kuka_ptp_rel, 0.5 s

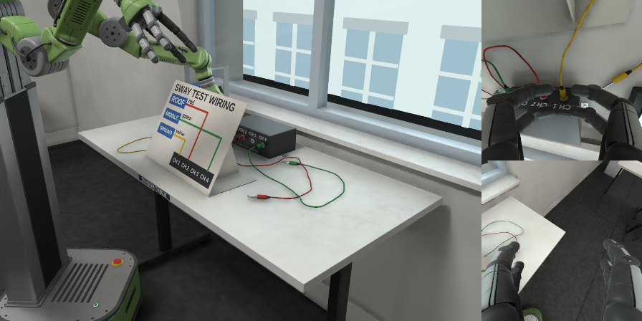R joints 23 -17 61 96 141 117 -144, 537 -391 462, 65 -28 -71, -22 -96 18, 126, tips 18 -74 147, 18 74 147, -18 74 147, -18 -74 147. L joints 8 -6 56 28 27 -71 -48, 577 240 95, 31 -6 -95, -52 83 -22, 23, tips 18 19 131, 18 -20 131, -18 -19 131, -18 20 130. Torso joints 829. Base. Camera 721 -1330 609, -4 92 -39, 100 4 0

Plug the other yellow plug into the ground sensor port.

R: PTP_REL {A1 0.07, A2 -0.16, A3 0.08, A4 0.18, A5 0.03, A6 0.07, A7 -0.07}
L: PTP_REL {A1 -0.08, A2 1.66, A3 -2.09, A4 -2.15, A5 -9.83, A6 -8.36, A7 -18.78}
L: GRIP(23.4)
